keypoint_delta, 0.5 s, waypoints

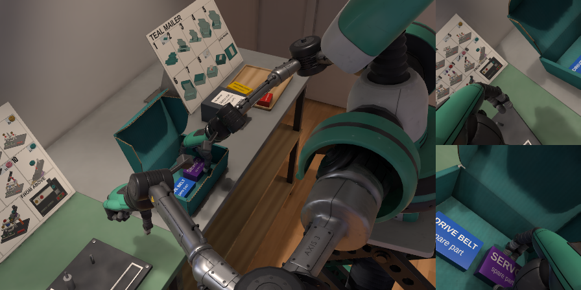R -75 865 940, 0 100 1, -89 0 46, 43, tips 16 17 124, 24 75 126, 7 74 125, -10 42 56, -22 42 51. L -192 750 637, 1 100 1, 74 0 -67, 56, tips 15 -12 125, 23 -83 125, 6 -82 125, -9 -40 65, -22 -39 59. Base. Camera 1635, -1 64 77, 100 1 0

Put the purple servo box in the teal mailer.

R500502500487501507513501493t502520496i499488498m499490497r500500500l500500500 L500500500504500498497500504t500500500i500500501r500500500l500500501 B500500500
